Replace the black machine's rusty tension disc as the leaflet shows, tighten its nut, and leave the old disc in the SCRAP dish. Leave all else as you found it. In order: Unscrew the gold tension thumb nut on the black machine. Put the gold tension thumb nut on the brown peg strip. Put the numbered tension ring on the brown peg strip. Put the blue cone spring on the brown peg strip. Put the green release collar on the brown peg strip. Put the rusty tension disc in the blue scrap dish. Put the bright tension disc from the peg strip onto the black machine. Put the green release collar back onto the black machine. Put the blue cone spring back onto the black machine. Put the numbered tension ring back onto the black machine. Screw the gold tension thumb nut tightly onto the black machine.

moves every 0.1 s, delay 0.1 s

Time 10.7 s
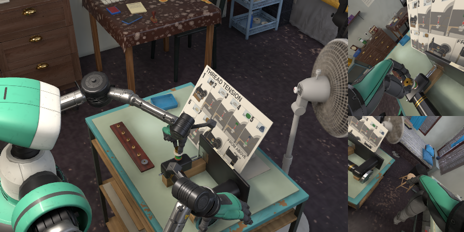C540 R530719403500600501587500550096t515488623i521606624m504606625r487607622l472604602e468726345 L506761515500600500519500402020t512475624i524439625m506440624r490457556l478458551e437708529

L507501518500519500500t502496499i500496500m500496500
L502500517500519500500t500495499i500496500m500496500
L497499513500519500500t498500499i500493500m500492501r500501504l500502503
L493498508501520499500t496503500m500493501l500501503
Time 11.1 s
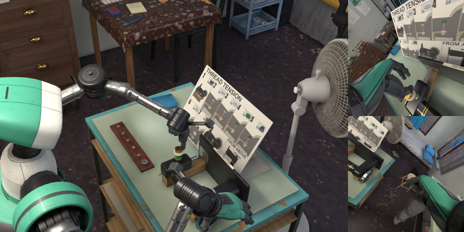C540 R531719404500600500587500550096t515488623i521606624m504606625r487607622l472604602e468726345 L509762522499600500492500400024t518474624i524434625m506436624r490457556l478458551e433705536

L491499503500520499500t495505500r500502507l501502506
L490500497500520500500t495507500m500497500l501501503
L491500492500520500500t495509500r500500504
L494500488500520500500t497510501r500500502l500500502
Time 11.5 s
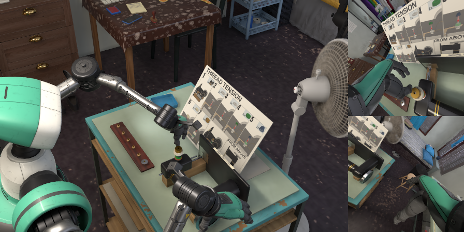C540 R531719404500600500586500550096t515488623i521606624m504606625r487607622l472604602e468726345 L506762523500600500465500406028t514473623i524429625m506429625r490460563l479460556e426703545

L498500486500520500500t499510501r500500502
L502500485500520500500t501507501r500500502
L506499486500519500500t502501501r500500502l500500502
L509499487500519500500t503496500
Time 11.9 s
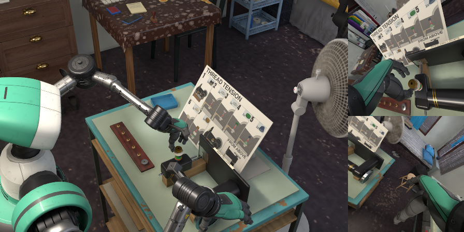C540 R531719403500600500587500550096t515488623i521606624m504606625r487607622l472604602e468726345 L505762517500600500440500420039t512483624i524429625m506428625r490459565l478460558e422703549

L511499490500519500500t502494500
L513500494500519500500l501501501
L514500498500519499500t501497500
L513499502499519499500t501496500
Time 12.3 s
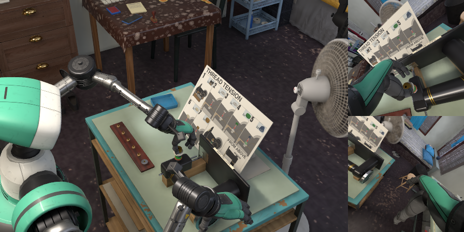C540 R531719403500600500587500550096t515488623i521606624m504606625r487607622l472604602e468726345 L510762513499600501420500440037t514481624i524429625m506428625r490459566l479461560e422705549

L511499506499519499500t501495500e492503509
L509500509500518500500t499494499
L504500510500518500500
L499500511500519500500t494495499
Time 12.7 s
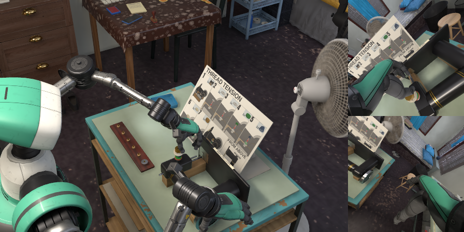C540 R531719403500600500587500550096t515488623i521606624m504606625r487607622l472604602e468727345 L515761514500600501407500464033t521477624i524429625m506428625r490459566l479461560e420706552

L493500509500520499500t493500500
L489500505500519499500t494503501
L487501500500519500500t495505501
L487501495499519501500t498507501e487503510
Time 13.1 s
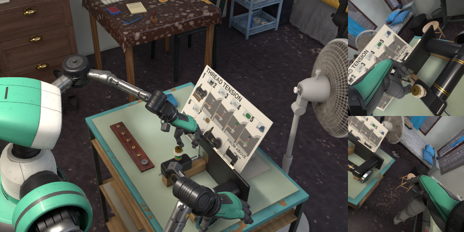C540 R531719404500600500587500550096t515488623i521606624m504606625r487607622l472604602e468726345 L512761517501600501400501491027t513471623i524429625m506428625r490459566l479461560e414709558

L488500491499519500500t500507501e489502508
L490499488500519500500t502507501
L493499485500519500500t504505501
L496500484500519500500t505502500
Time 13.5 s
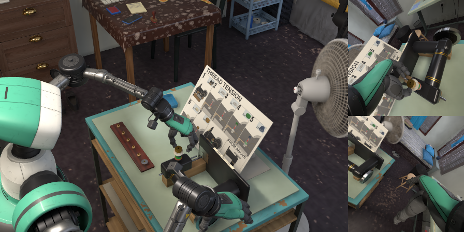C540 R531719404500600500587500550096t515488623i521606624m504606625r487607622l472604602e468726345 L508761514500600501402500519036t510480624i524429625m506428625r490459566l479461560e410710561

L501500485499519500500t505500500
L504500487499519500500t504498500
L507499489500519500500
L509499492500519500500t501496500
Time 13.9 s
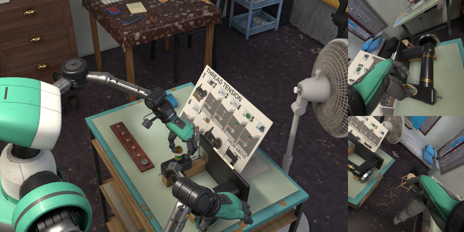C540 R531719403500600500587500550096t515488623i521606624m504606625r487607622l472604602e468726345 L508761507500600500411500546038t517482625i524429625m506428625r490459566l479461560e412714560

L510500496500519500500t499496500
L510500501500519500500t497495499e513507490
L508500506500519500500t495497499
L504501511500519500500t493499499
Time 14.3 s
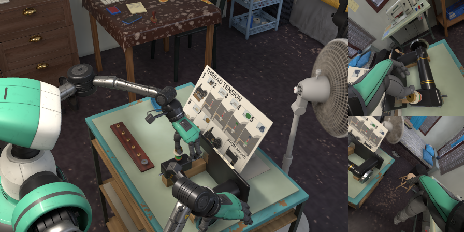C540 R531719403500600500587500550096t515488623i521606624m504606625r487607622l472604602e468726345 L512761505500600500427500568031t520475624i524429625m506428625r490459566l479461560e418718556

L498501513500519500500t494502500
L493501512500518500500t495505501
L490501511500513500500t497507501
L488501509t500509502
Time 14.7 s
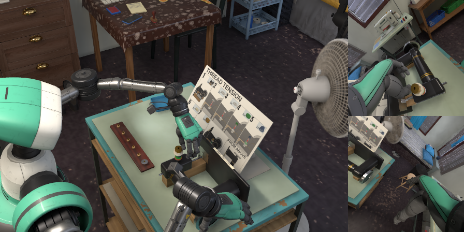C540 R531719403500600500587500550096t515488623i521606624m504606625r487607622l472604602e468726345 L512761509500600500447501585028t512472623i524429625m506428625r490459566l479461560e421721554

L487501505t503508501
L487499500t505506501
L488499496t506502501
L491499493e495496504
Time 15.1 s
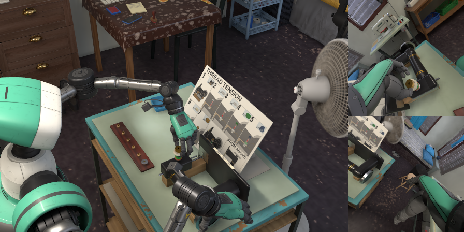C540 R531719404500600500587500550096t515488623i521606624m504606625r487607622l472604602e468726345 L506761511500600500449501586038t513482625i524429625m506428625r490459566l479461560e418722557

L494500490t502498500
L498499488500501500500t500497499
L502500488t500496499
L506499489500500500500t499496499
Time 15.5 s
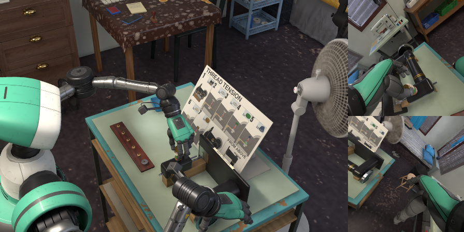C540 R531719403500600500587500550096t515488623i521606624m504606625r487607622l472604602e468726345 L504761507500600500450500587037t516481625i524429625m506428625r490459566l479461560e416721558

L509500492t498496499
L511500495
L513500500t496496500
L513500505
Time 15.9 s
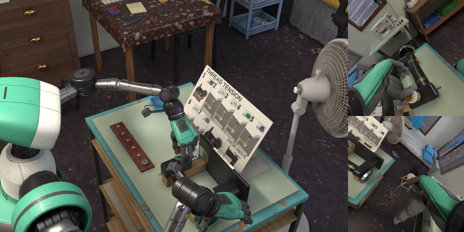C540 R531719403500600500587500550096t515488623i521606624m504606625r487607622l472604602e468726345 L508761504500600500450500586032t518477624i524429625m506428625r490459566l479461560e420721555

L510500509t495500500
L506500512t495503500
L501500514t496505501
L497500514t498507501
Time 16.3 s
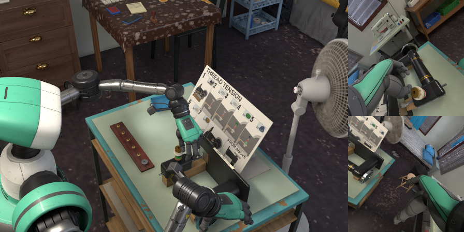C540 R531719403500600500587500550096t515488623i521606624m504606625r487607622l472604602e468726345 L512761507500600500450500586028t513472623i524429625m506428625r490459566l479461560e422721552

L496500510t500508501
L497500505t502507501
Lt503505501
Lt504503501
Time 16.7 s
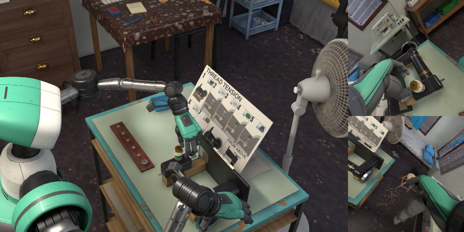C540 R531719404500600500587500550096t515488623i521606624m504606625r487607622l472604602e468726345 L511761511500600500450500586035t511479624i524429625m506428625r490459566l479461560e421722554

hold
Lt504500500
Lt504499500
L495499501t504498500
L490499503t504497500
L487500502t505496500e489497510
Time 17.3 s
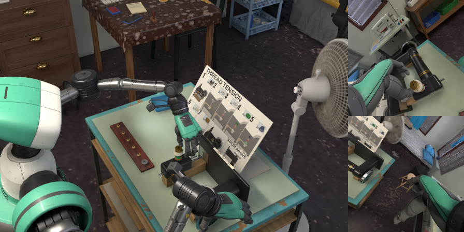C540 R531719404500600500587500550096t515488623i521606624m504606625r487607622l472604602e468726345 L510761511500600500450500587037t513481625i524429625m506428625r490459566l479461560e420722554

L487500498
L490499494t504496499
L492499491t503495499
L496500489t501495499
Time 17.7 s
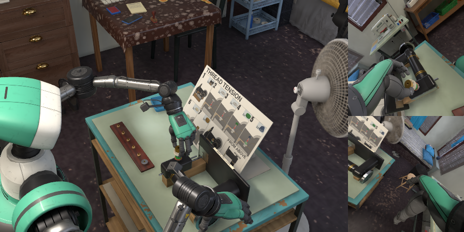C540 R531719404500600500587500550096t515488623i521606624m504606625r487607622l472604602e468726345 L505761511500600500450500586036t517480625i524429625m506428625r490459566l479461560e416721558

L500500488
L504500488t498497500
L507499490t497499500
L510499494t497501500
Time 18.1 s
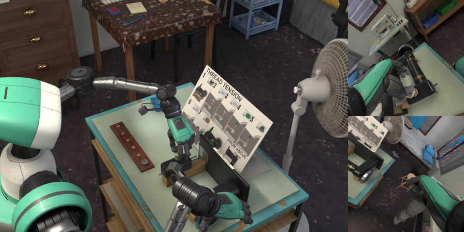C540 R531719403500600500587500550096t515488623i521606624m504606625r487607622l472604602e468726345 L505761506500600500450500586032t518476624i524429625m506428625r490459566l479461560e417721557

L512499497t496502500
L512500502
L511501507t495503500
L508501511t495504500
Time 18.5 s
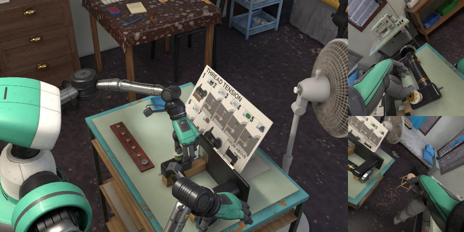C540 R531719403500600500587500550096t515488623i521606624m504606625r487607622l472604602e468726345 L509761504500600500450500586031t518475624i524429625m506428625r490459566l479461560e421721553

L505501514
L500501515t496507501
L495501514t498509501
L491500511
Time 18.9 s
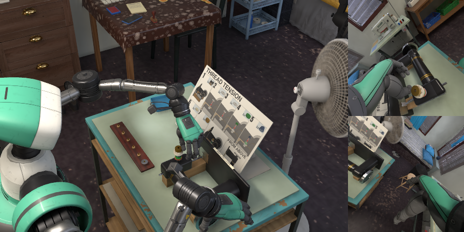C540 R531719403500600500587500550096t515488623i521606624m504606625r487607622l472604602e468726345 L512761508500600500450500586030t512474623i524429625m506428625r490459566l479461560e422722552

L489500507t502507501
L488499502t504504501e490497509
L488499498t503499500
L489499495t503496500
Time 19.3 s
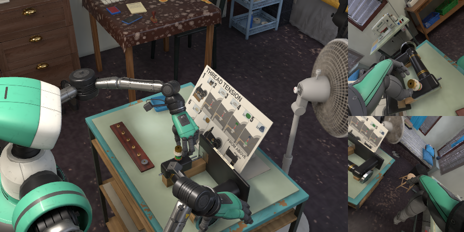C540 R531719404500600500587500550096t515488623i521606624m504606625r487607622l472604602e468726345 L508761511500600500450500586039t512483625i524429625m506428625r490459566l479461560e418722556

L491500492t501495500
L495500490t501495500
L499500488
L504500488t501496499
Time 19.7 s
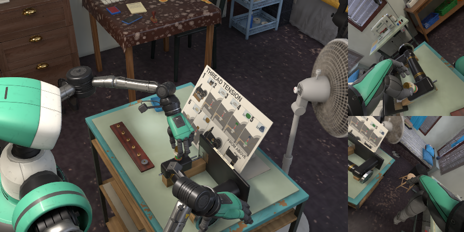C540 R531719404500600500587500550096t515488623i521606624m504606625r487607622l472604602e468726345 L504761509500600500450500586036t515480625i524429625m506428625r490459566l479461560e416721558

L508499489t500495499
L511499493
L512499496
L512500502t496498500
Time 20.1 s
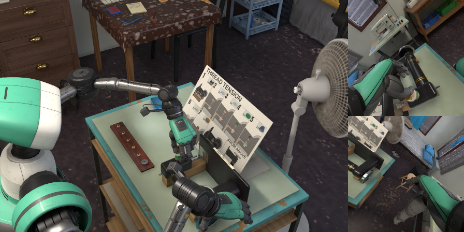C540 R531719403500600500587500550096t515488623i521606624m504606625r487607622l472604602e468726345 L507761504500600500450500586033t518477624i524429625m506428625r490459566l479461560e419721555

L511500506
L508501510t495502500
L505501512
L500501514t497506500
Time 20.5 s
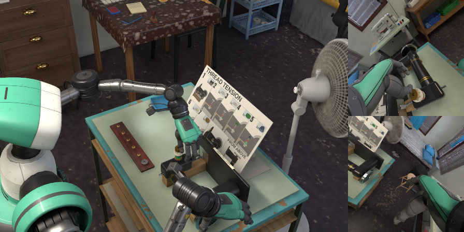C540 R531719403500600500587500550096t515488623i521606624m504606625r487607622l472604602e468726345 L511761506500600500450500586028t516472624i524429625m506428625r490459566l479461560e422721552

L496500513t498508501
L492500511t500509501e492497508
L489500507t502508501
L487499503t503506501
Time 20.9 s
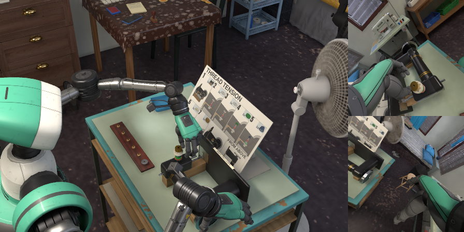C540 R531719403500600500587500550096t515488623i521606624m504606625r487607622l472604602e468727345 L511761511500600500450500586032t511476624i524429625m506428625r490459566l479461560e421721554

L487499500t504502501i499502500m500502500
L490500502t503499500i499508500m500508500
L494501506t502497500i500503500m500503500
L497500506t501490498i500502499m500502499r500500499l500500499
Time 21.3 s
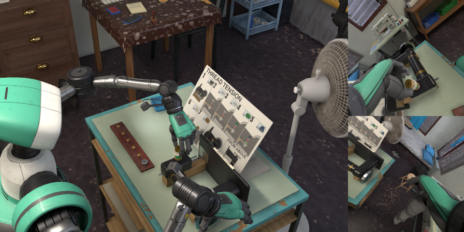C540 R531719403500600500587500550096t515488623i521606624m504606625r487607622l472604602e468726345 L506761512501600500450500586035t514481625i524432625m506431625r490459566l479461560e416721558

Lt500497500i500502500m500501500r500501500
Lt500494500i500504500m500504500
Lt500492501i500503501
L500500500i500504500m500504500
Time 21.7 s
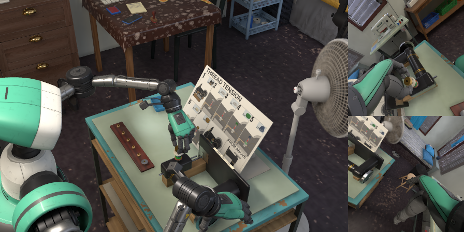C540 R531719403500600500587500550096t515488623i521606624m504606625r487607622l472604602e468726345 L505761513500600500450500586025t515476624i524436625m506434625r490460566l479461559e415722558

Lt500496500m500504500
L500500500500497500500t500496498m500502499r500499499
L500500500500479500500t501488496i499506498m500505498r500500497l500499498
L500500501501460500500t501482494i499508497m500507496l501500497
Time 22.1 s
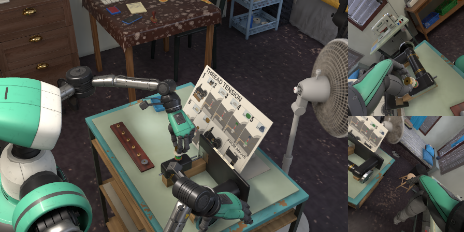C540 R531719403500600500587500550096t515488623i521606624m504606625r487607622l472604602e468726345 L505761513500600500448500586018t515471625i524438626m506437625r490460566l479461559e415721559

L500499500500452500500t502481494i498508497m500508497r500500497l501500497e481477511
L500499500499451500500t501481494i498509497m499509496r500500497l501499498
L500499500499451500500r500500497l500500498
L500500500500451500500r500500497l500500498e507490494
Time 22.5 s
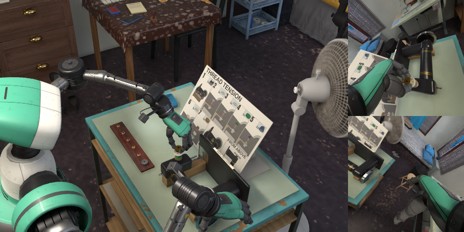C540 R531719403500600500587500550096t515488623i521606624m504606625r487607622l472604602e468726345 L505761513500600500408500539016t516469624i524439625m506437625r490460562l479461556e408714563

L500500500500450500500r500500497l500500498
L500500500500446500500
L500500500500443500500r500499497l500499498
L500500500500442501500e536491466
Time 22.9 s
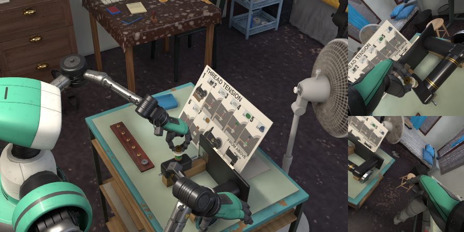C540 R531719403500600500587500550096t515488623i521606624m504606625r487607622l472604602e468726345 L505761513500600500405500468016t515469624i523439625m505437625r490460559l479460553e414710558

L500499500501448501500e532487464
L499499500501468500500r499499499l500499499
L499498500501488500500
L499499501
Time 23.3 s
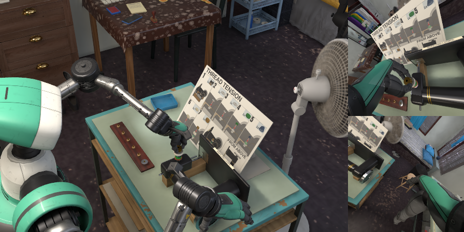C540 R531719403500600500587500550096t515488623i521606624m504606625r487607622l472604602e468726345 L505761513500600500447500415016t515469624i523439625m505437624r490459557l478459552e425706546

L499498501r500498499l500499499
hold
hold
hold
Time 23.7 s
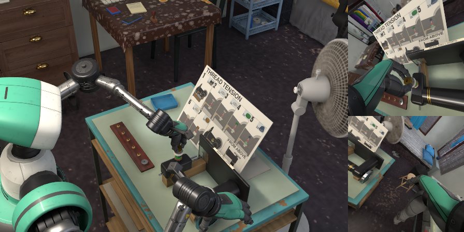C540 R531719403500600500587500550096t515488623i521606624m504606625r487607622l472604602e468726345 L505761513500600500449500414016t516469624i523439625m505437624r490457556l478458551e426706546

L499494500
L498489502
L492488508
L484492516500501500500
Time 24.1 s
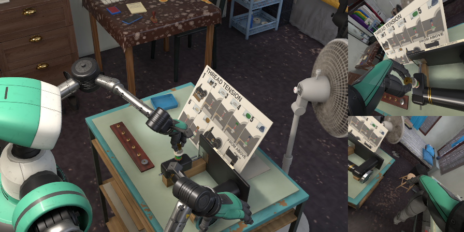C540 R531719403500600500587500550096t515488623i521606624m504606625r487607622l472604602e468726345 L505758514500600501449500414016t515469624i523439625m505437624r490457556l478458551e425705546

L474497527500503500500t500483494e470497529
L467502535499506500500e461499534
L463505539499509500500e453503536
L463506539500511500500e446506535
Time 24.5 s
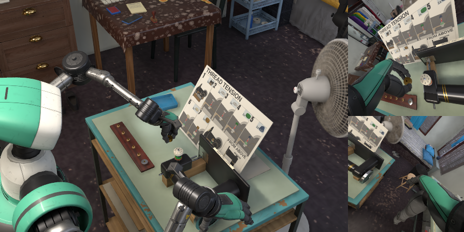C540 R531719403500600500587500550096t515488623i521606624m504606625r487607622l472604602e468727345 L495757524500600500445500416016t515469624i523439625m505437624r490457556l478458551e414704557

L462510539500513501500e442509531
L463510539500514501500
L463512539500515501500
L463513539500516500500
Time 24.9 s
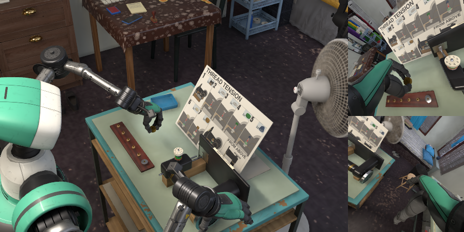C540 R531719403500600500587500550096t515488623i521606624m504606625r487607622l472604602e468727345 L479761540500600500431500428016t515469624i523439625m505437624r490457556l478458551e390707570

L463515538500516500500
L464517538500516500500
L465521537500516500500
L466523536500516500500
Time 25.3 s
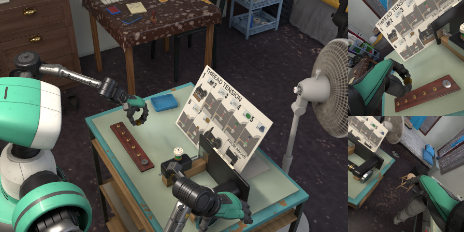C540 R531719403500600500587500550096t515488623i521606624m504606625r487607622l472604602e468726345 L464767556500600500416500446016t515469624i523439625m505437624r490457556l478458551e362716573

L468526533500515500500
L472529529500514500500
L480529522500513500500
L487526514500512500500
